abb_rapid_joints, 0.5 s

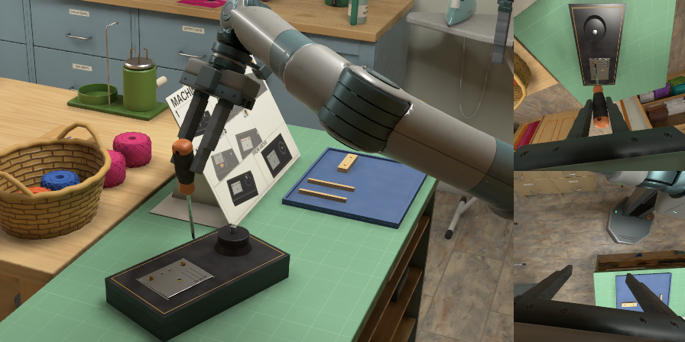R joints 150 62 -106 121 -46 108 -118, 364 -337 295, 0 0 -100, 0 100 0, 128. L joints 137 51 -124 90 -92 106 -68, 604 538 259, 7 51 -86, -100 8 -4, 33. Torso joints 600. Base. Camera -193 1541 843, 50 -76 -42, -83 -56 3
T_ROB_R: MoveAbsJ [150.1,62.0,-105.7,120.7,-46.3,108.0,-118.0], vmax, fine, tool0;
T_ROB_R: g_MoveTo 128.0;
T_ROB_L: MoveAbsJ [137.2,50.7,-124.3,89.6,-92.0,106.3,-68.2], vmax, fine, tool0;
T_ROB_L: g_MoveTo 32.7;
Set_torso [599.6];
Set_base [0.0,0.0,0.0];

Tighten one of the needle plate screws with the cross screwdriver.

T_ROB_R: MoveAbsJ [150.1,62.0,-105.7,120.8,-46.3,108.0,-118.0], vmax, fine, tool0;
T_ROB_L: MoveAbsJ [135.0,51.2,-130.1,90.9,-102.5,103.3,-70.2], vmax, fine, tool0;
T_ROB_L: g_MoveTo 0.3;
Set_base [-0.1,-0.1,0.0];
